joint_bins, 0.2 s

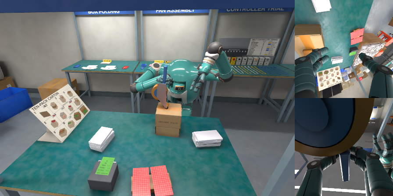R joints 90 38 -48 130 -19 -86 -27, 563 3 389, 94 22 24, -22 97 -4, 16, tips 0 -16 144, 12 17 146, -12 17 147. L joints 123 57 -38 61 -99 104 45, 665 214 411, 42 -27 -87, 90 27 35, 76, tips 0 47 146, 12 -46 147, -12 -46 147. Torso joints 376. Base. Camera 1481 287 765, -81 -36 -46, -40 92 -1

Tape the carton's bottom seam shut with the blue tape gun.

127 128 127 127 124 130 129 2 128 128 128 128 128 128 128 128 128 128 128 128 128 128 128 128 155 128 128 128 128 128 128 128 128 128 128 128 128 128
